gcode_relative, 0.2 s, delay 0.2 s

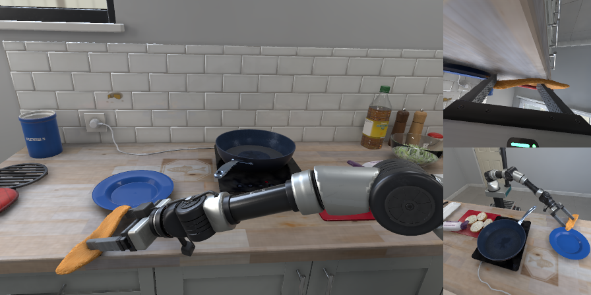R 424 830 21, 45 78 -43, -87 48 -4, 112. Camera -166 616 487, 92 -8 -39, -8 -100 2

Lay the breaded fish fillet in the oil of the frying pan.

G91 G1 X-5.3 Y2.9 Z1.4 A0.6 B0.0 C-0.2 S98.3
